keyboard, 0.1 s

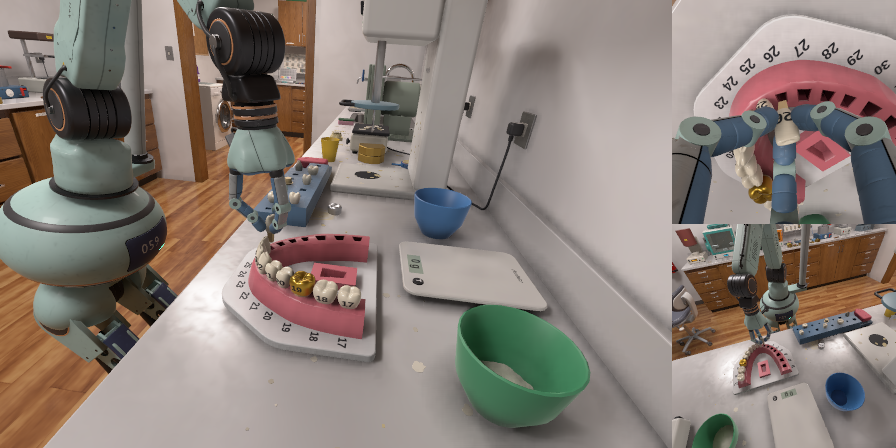R -90 233 475, 10 100 -1, 98 -10 19, 11, tips 0 -13 146, 13 7 146, -11 7 146. Base. Camera 326, 3 43 90, 100 -7 0

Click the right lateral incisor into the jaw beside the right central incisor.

> x11
